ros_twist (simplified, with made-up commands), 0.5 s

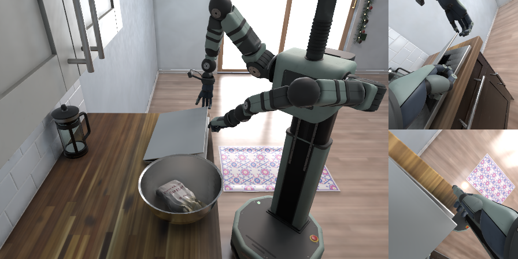R 235 -399 66, 62 44 -65, -54 -36 -76, 0, tips 54 81 67, 19 68 88, 4 71 93, -12 66 89. L 300 -246 23, -7 -16 -98, -21 97 -15, 0, tips 28 -66 79, 24 -92 102, 4 -34 54, -8 -31 50. Camera 1113 426 734, -59 -59 -55, -71 70 0

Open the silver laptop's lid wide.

right_twist: {linear: {x: 0.045, y: 0.043, z: 0.002}, angular: {x: 0.15, y: 0.13, z: 0.00}}
right_gripper: {position: 0.000}
right_thumb: {thumb_x: 0.000, thumb_y: 0.000, thumb_z: 0.000}
right_index: {index_x: 0.000, index_y: 0.000, index_z: 0.000}
right_middle: {middle_x: 0.000, middle_y: 0.000, middle_z: 0.000}
right_ring: {ring_x: 0.000, ring_y: 0.000, ring_z: 0.000}
left_twist: {linear: {x: 0.013, y: -0.028, z: -0.040}, angular: {x: 0.00, y: 0.00, z: 0.00}}
left_gripper: {position: 0.000}
left_thumb: {thumb_x: 0.000, thumb_y: 0.000, thumb_z: 0.000}
left_index: {index_x: 0.000, index_y: 0.000, index_z: 0.000}
left_middle: {middle_x: 0.000, middle_y: 0.000, middle_z: 0.000}
left_ring: {ring_x: 0.000, ring_y: 0.000, ring_z: 0.000}
